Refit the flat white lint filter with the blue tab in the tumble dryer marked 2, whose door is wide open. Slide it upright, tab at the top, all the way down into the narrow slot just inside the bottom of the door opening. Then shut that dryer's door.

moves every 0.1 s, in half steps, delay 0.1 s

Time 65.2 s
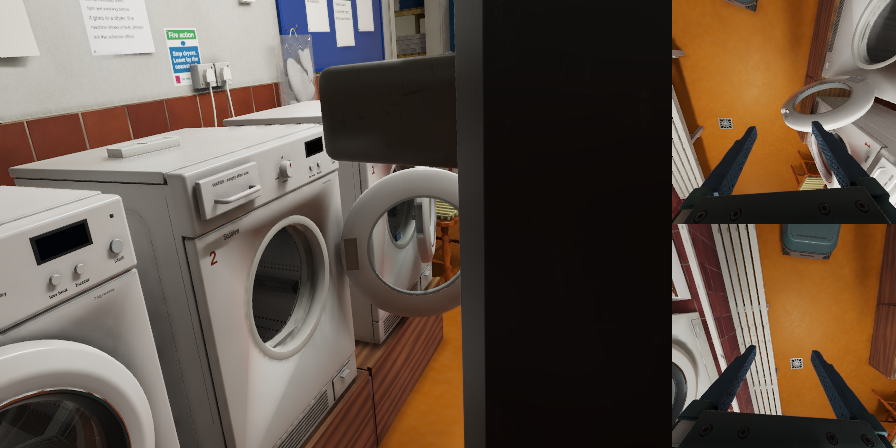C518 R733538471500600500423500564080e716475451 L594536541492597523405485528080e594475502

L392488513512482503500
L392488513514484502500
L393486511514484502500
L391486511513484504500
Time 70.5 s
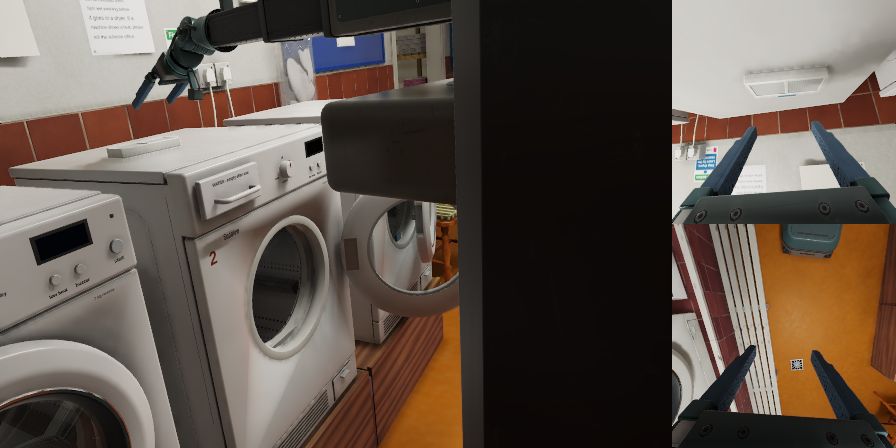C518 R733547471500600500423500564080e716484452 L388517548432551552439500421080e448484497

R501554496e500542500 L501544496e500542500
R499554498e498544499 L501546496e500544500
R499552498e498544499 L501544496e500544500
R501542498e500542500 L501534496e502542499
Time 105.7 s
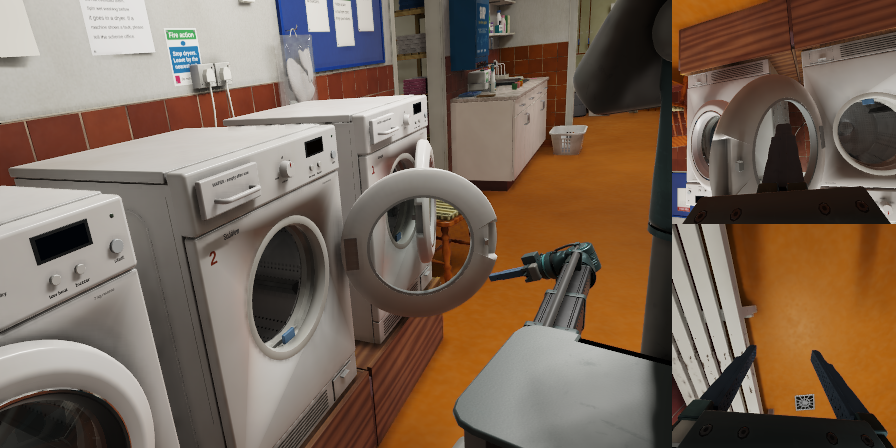C518 R733692471500600500423500564080e716629452 L593654564428538558438500422000e626629506

L573482573505504505500
L562484582505504505500
L554484588505504504500
R498496499 L538484594505504504500
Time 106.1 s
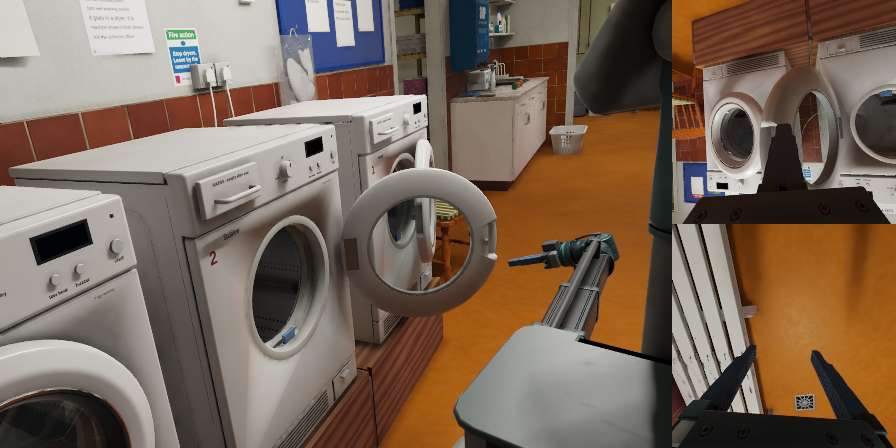C518 R733692471500600500423500564080e716629452 L610650580428533561436501423000e642629520

L517484596505504504500
L489484592503502505500
L465484588503500505500
L446486574503500503500
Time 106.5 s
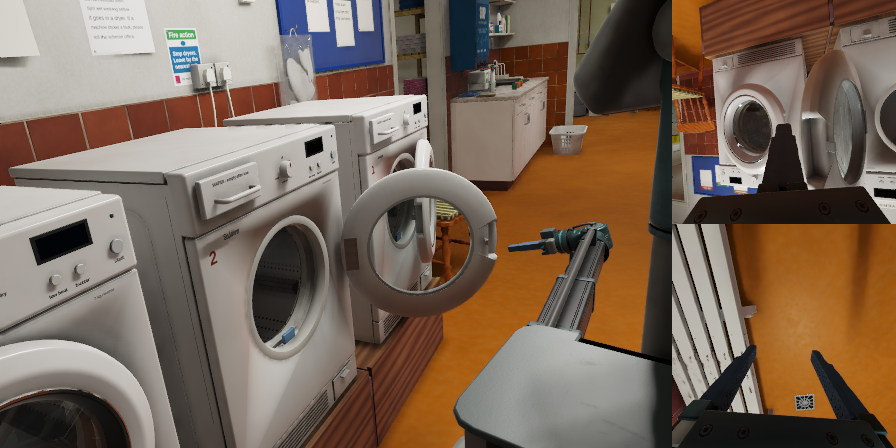C518 R733692471500600500423500564080e715629452 L614648601428529563435501424000e647629539

L439486555503498503500
L450488536
L465490521501498502500
L481492509
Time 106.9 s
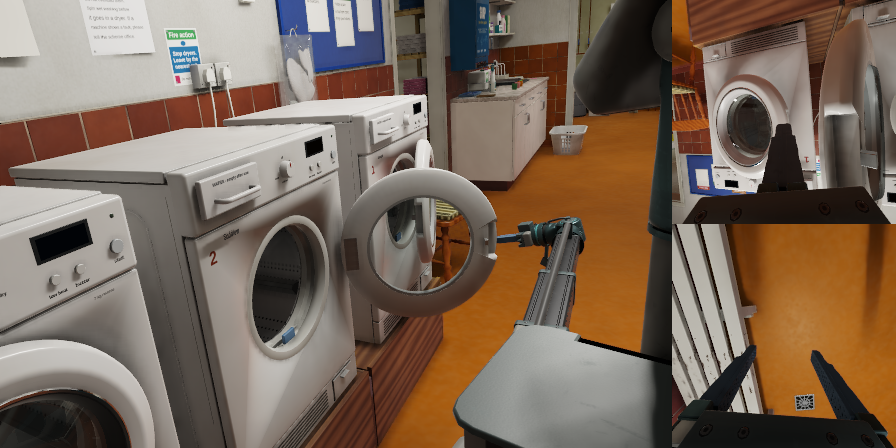C518 R733692471500600500423500564080e715629452 L602646614426526562435501424000e638629552

L493494502
R501496498
hold
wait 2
L496494484500496500500
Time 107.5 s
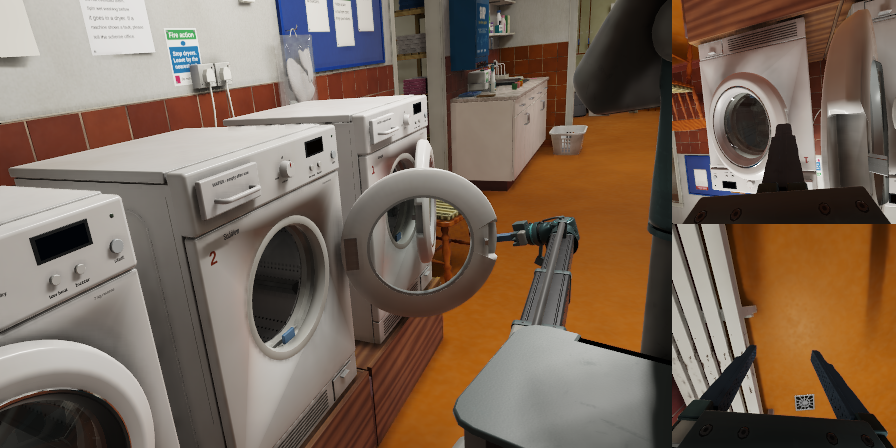C518 R733692471500600500423500564080e716629452 L600646615426526562436500423000e636629553

L490494468500492500500
L487494457500490500500
L484496452500488500500
L482496445500486500500
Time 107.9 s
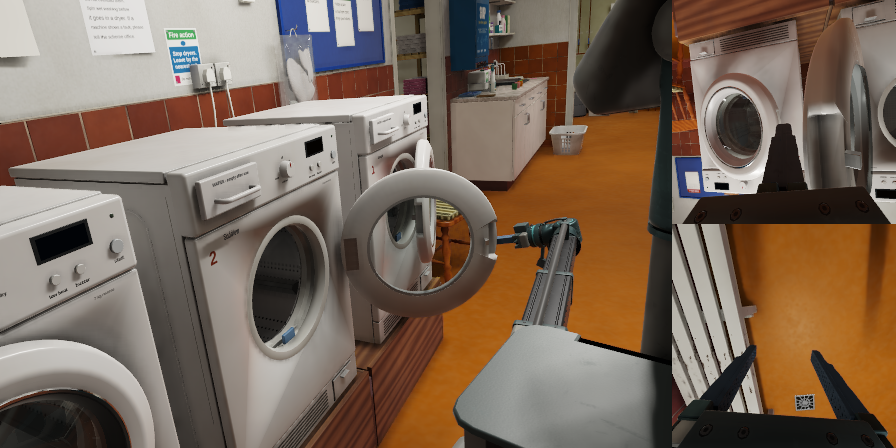C518 R733692471500600500423500564080e716629451 L599646609422526558440500420000e636629550

L475496441500484500500
L468496435500484500500
L462496429500482500500
L450496418500482500500
